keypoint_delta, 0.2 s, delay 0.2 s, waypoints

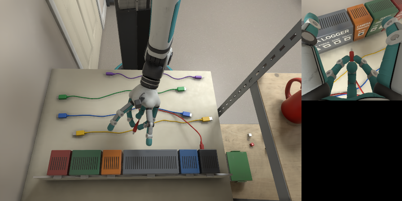R -13 654 216, -25 72 -65, -35 56 75, 79, tips 0 -110 134, 100 -32 136, 9 8 145, 13 -17 93, -10 -6 144. Base. Camera 756, 5 90 43, 100 -6 0

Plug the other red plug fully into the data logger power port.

R563512506556510513536492469t500500500i500500500m490492492r500500500l512507492 B501500500
